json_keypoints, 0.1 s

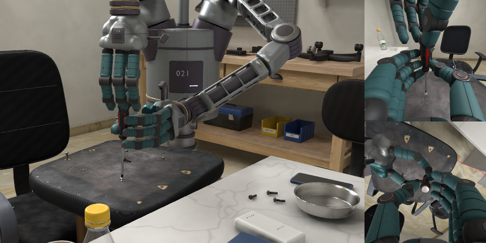R 833 -231 212, 0 0 -100, 97 -23 0, 36, tips 0 -34 232, 37 31 234, 0 31 234, -37 31 234. L 828 -238 118, 74 -67 -1, -67 -74 0, 17, tips 0 25 231, 37 -26 234, 0 -20 235, -37 -14 234. Camera 2074 -177 461, -97 8 -25, 8 100 1
{"right": {"points": [832.4, -231.8, 332.5, 805.3, -225.0, 212.4, 860.2, -237.8, 212.6], "thumb": [0.0, -33.5, 231.7], "index": [36.8, 30.6, 234.5], "middle": [0.0, 31.1, 234.3], "ring": [-36.8, 31.1, 234.5]}, "left": {"points": [738.2, -158.2, 119.1, 815.2, -252.2, 118.3, 840.0, -224.4, 118.3], "thumb": [0.0, 25.1, 231.4], "index": [36.8, -25.9, 234.3], "middle": [0.0, -20.4, 234.9], "ring": [-36.8, -14.5, 234.2]}}

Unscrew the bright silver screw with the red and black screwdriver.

{"right": {"points": [838.9, -233.6, 332.5, 817.4, -215.5, 212.5, 861.1, -251.3, 212.5], "thumb": [0.0, -34.1, 231.2], "index": [36.9, 30.8, 234.6], "middle": [0.0, 31.4, 234.3], "ring": [-36.9, 31.1, 234.6]}, "left": {"points": [738.2, -158.6, 119.0, 820.0, -247.1, 118.1, 835.1, -230.3, 118.1], "thumb": [0.0, 20.5, 229.8], "index": [36.9, -23.0, 233.5], "middle": [0.0, -17.1, 233.3], "ring": [-36.9, -12.4, 233.4]}}
